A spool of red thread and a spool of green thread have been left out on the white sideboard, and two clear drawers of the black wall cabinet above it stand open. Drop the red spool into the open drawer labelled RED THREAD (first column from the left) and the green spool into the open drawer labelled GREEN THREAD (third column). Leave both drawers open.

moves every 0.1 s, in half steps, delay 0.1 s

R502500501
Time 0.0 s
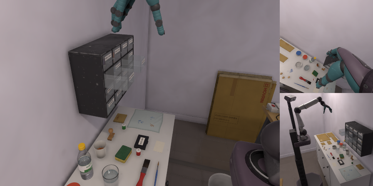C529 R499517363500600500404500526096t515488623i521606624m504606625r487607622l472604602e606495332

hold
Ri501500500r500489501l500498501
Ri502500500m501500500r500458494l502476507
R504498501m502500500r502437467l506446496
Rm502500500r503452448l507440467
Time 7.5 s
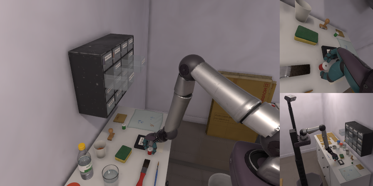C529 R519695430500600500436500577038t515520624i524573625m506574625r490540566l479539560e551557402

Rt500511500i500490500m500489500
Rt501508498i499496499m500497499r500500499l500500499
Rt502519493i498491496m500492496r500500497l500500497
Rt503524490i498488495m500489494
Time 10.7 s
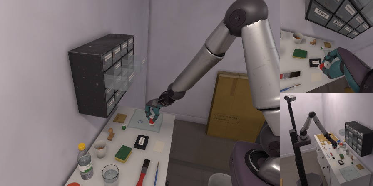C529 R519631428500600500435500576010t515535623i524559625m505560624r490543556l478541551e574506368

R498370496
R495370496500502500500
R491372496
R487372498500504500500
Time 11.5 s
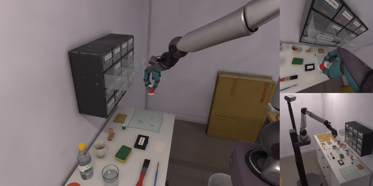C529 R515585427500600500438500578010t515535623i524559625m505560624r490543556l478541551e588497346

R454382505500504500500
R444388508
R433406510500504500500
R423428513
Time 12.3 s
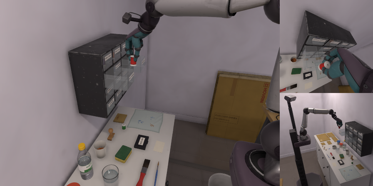C529 R491557431501600500441501581010t515535623i524559625m505560624r490543556l478541551e576500353

R470516507
R488508503
hold
hold
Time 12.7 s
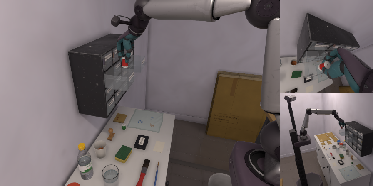C529 R486560432501600500441500581010t515535623i524559625m505560624r490543556l478541551e572502355

R501502498
R497514500
R492532501
R488548503
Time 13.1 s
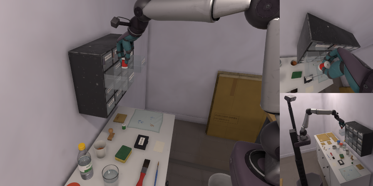C529 R485562432501600500441500581010t515535623i524559625m505560624r490543556l478541551e571502355

R486560505
R488566503
R490566503
R492558501
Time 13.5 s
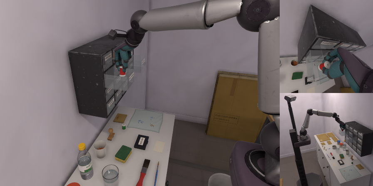C529 R482572433501600500441500581010t515535623i524559625m505560624r490543556l478541551e569504356

R494550501
R496538502
R499528502
R500514500
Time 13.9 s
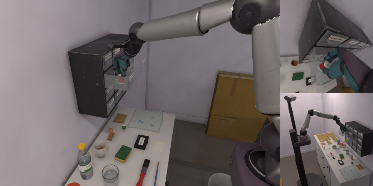C529 R481582433501600500441500581010t515535623i524559625m505560624r490543556l478541551e565506358

hold
hold
hold
R501500498t500504499i499497499m501497499
R500502500t500501500i500499500m500499500
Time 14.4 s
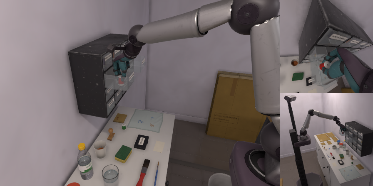C529 R481582433501600500441500581010t515535623i524559625m506560624r490543556l478541551e565506358

Rt500499500i500501500m500501500
R503500500t500497500i500503500m499503500
Rt500495500i500505500m500505500
Rt500488500i500513500m500512500r500500503l500500503
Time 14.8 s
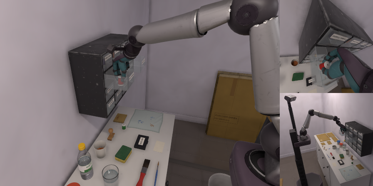C529 R480583433501600500441500581013t515533623i524560625m506562624r490543556l478541551e565506358

Rt500489501m501510501r500499504l500499503
Rt500496501i500504501m501503501r500498507l501498506
R504486498t500496501i500503501m500502501
R508462499i500502500r500500503l500500503
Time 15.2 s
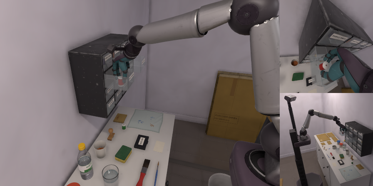C529 R480583433501600500441500581035t515522624i524572626m506572625r490541562l479540556e565506358

R511436498m500502500r500500502l500500502
R517420498r500500502
R528418506
R544424521r500499501l500500501
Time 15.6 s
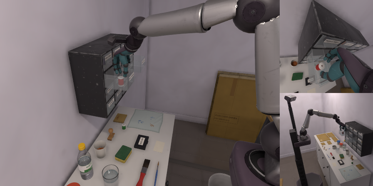C529 R482574433500600500441500581039t515520625i524574625m506574626r490541565l479539559e567504357

R567442537499502502500
R585462550500502503500
R600490557502502501500
R603518559503502502500
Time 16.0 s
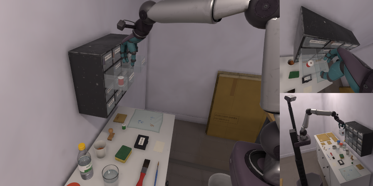C529 R494562440500600500442499581040t515520625i524574625m506574626r490540566l478539560e576501356

R599550554503502502500
R589574548505502504500
R575596540505504504500
R561610535506504502500
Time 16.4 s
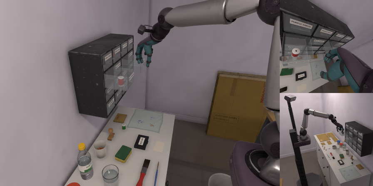C529 R510572450498600502443497582040t515520625i524574625m506574626r490540566l478539560e581500358

R545620531506504502500
R530624527506502502500
R515626524505502504500
R506628522506502505500
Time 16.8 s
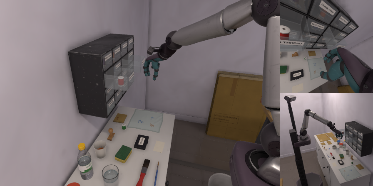C529 R517591455497600505444494583040t515520625i524574625m506574626r490540566l478539560e580503364

R494628521506502505500
R484628521506500505500
R473624523506500505500
R468622523506500505500
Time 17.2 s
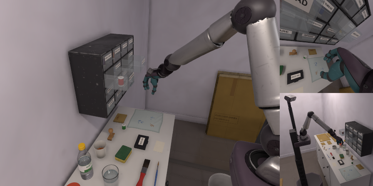C529 R516614459494599509445490583040t515520625i524574625m506574626r490540566l478539560e574510376

R457618525506500505500
R450616527506500505500
R443612533506500505500
R437606535506500505500
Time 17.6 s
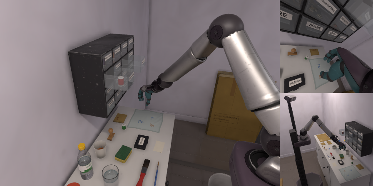C529 R508638465492599512445485582040t515520625i524574625m506574626r490540566l478539560e562528391

R431600539508498503500
R427596541508498503500
R424594546506498505500
R423592547505498504500
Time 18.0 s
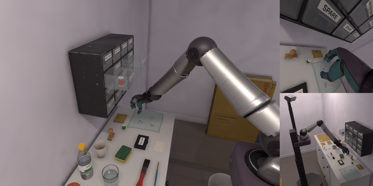C529 R495657473490598516445481581040t515520625i524574625m506574626r490540566l478539560e551547398

R427590548505498504500
R431588546
R444586538
R460580527503500502500
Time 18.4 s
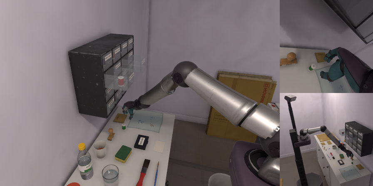C529 R482674482488598517444479580040t515520625i524574625m506574626r490540566l478539560e543572400

R475568517
R487554508
R494534501
hold
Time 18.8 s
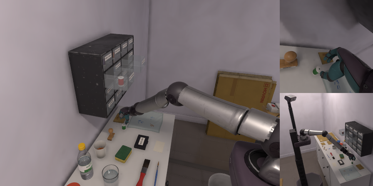C529 R477686485488598518444478580040t515520625i524574625m506574626r490540566l478539560e542587399

hold
R501498498
hold
hold
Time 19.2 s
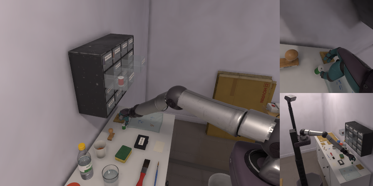C529 R477687485487597518444478580040t515520625i524574625m506574626r490540566l478539560e542588399

R501508498
R501528498
R501540498
R502542497
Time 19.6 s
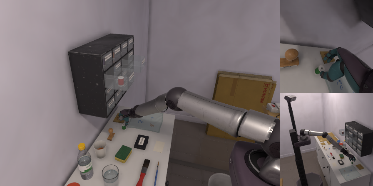C529 R477691485487597518444478580040t515520625i524574625m506574626r490540566l478539560e542593399

R502528497
hold
hold
hold
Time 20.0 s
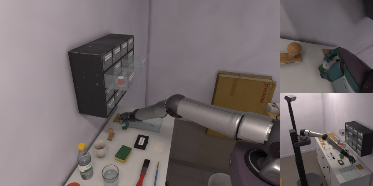C529 R477695485487597518444478580040t515520625i524574625m506574626r490540566l478539560e542597398

hold
Rt500502500i500499500m500498500
R501500498t500513500i500488500m500488500
Rm500488500
R501500498t501503499i499497500m500498499
Rt501510497i499495499m500495498r500500499l501500499
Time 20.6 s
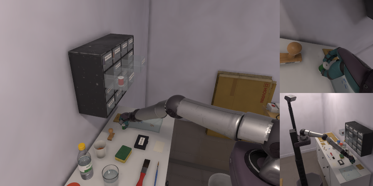C529 R477696485487598518444478580020t515529625i524565626m506564626r490540566l478539560e542598398

Rt500503500i500496500m500497500r500500501l501500500
Rt501509498i499494499m500495499r500500499l500500499
Rt502518493i498491496m499491496r500500497l500500497
Rt503523490i498489496m499490495
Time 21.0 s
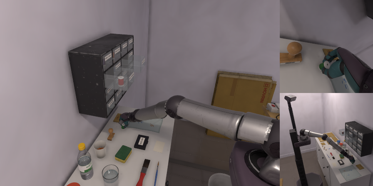C529 R477696485487597518444478580011t515535623i523561625m506561625r490540565l479539559e542598398

Rt502517493i499492497m500492496r500500497
R504494498t501515494i499490497m500491497r500500497l501501498
R504480498t501513495m500492497l501501498
R504462498t500510497i499492498m500494498r500500497l500501498
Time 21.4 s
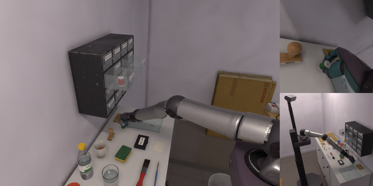C529 R477696485487597518444478580008t516537623i524561625m506560624r490540561l479540555e542597398

R511438496t500506498i499496499m500497499l500500498
R522418494t500505499r500501497l500500498
R536406489t500505499i499497499m500498499l500501498
R545406486498500499500t499505499l500501498
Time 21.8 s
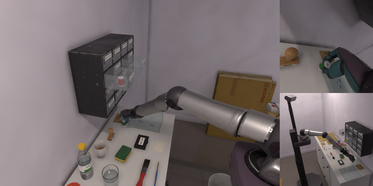C529 R478687485487597519445477580010t516535623i524560625m506560624r490540558l479540553e542586400

R546418485t500506498r499501499
R540436487m500497499
R526462492t500507498r500501499
R514480495r500502499
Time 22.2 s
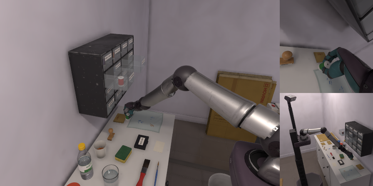C529 R487671483488598518445478580010t515535623i523561625m506560625r490541557l478541551e548564402

Rt500508498i499496499m500496499
Rt500507498m500496498
R501498498
R504494498t500506498
